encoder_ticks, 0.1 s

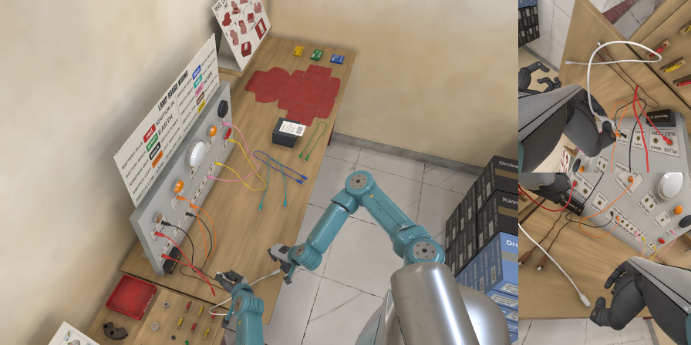R joints 80 56 -107 121 30 -80 111, 443 -281 74, 0 1 -100, 86 -52 -1, 12, tips 18 28 106, 17 66 108, 7 44 74. L joints 78 0 -96 66 44 -28 -83, 611 -148 159, 93 -33 -18, 36 61 71, 0, tips 18 -35 106, 18 -57 109, 6 -45 63. Torso joints 354. Base. Camera 320 322 1329, 20 -61 -77, -95 -32 0
2960,2688,831,3427,2388,1134,3315,12,18,28,106,17,66,108,7,44,74,2941,2046,955,2799,2545,1728,1103,0,18,-35,106,18,-57,109,6,-45,63,354,0,0,2048

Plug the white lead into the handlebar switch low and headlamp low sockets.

2920,2643,843,3379,2414,1041,3462,12,18,28,106,17,66,107,7,44,74,2940,2045,956,2800,2544,1725,1105,0,20,-53,96,23,-37,95,6,-45,63,354,0,0,2048
